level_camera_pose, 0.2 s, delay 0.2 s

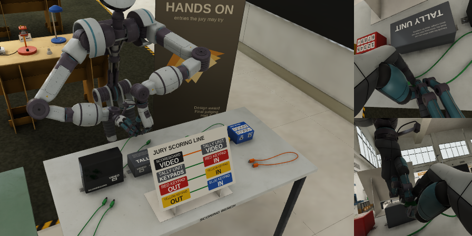R -166 1173 1478, 80 33 -50, -20 -64 -74, 13, tips 22 40 153, 30 74 155, 6 73 155. L -144 1156 1475, -30 90 31, -72 -43 55, 1, tips 23 -42 153, 25 -71 155, 8 -55 81. Base. Camera 1268, 3 58 81, 100 -6 0
R458793620580533450480436426013t500500500i500500500m500500500 L464789619470590531428457555001t500500500i500500500m500500500 B500500500

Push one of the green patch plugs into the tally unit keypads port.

R459793620580534450481436426000t501520494i500485495m500491497 Lt501495499i501505499
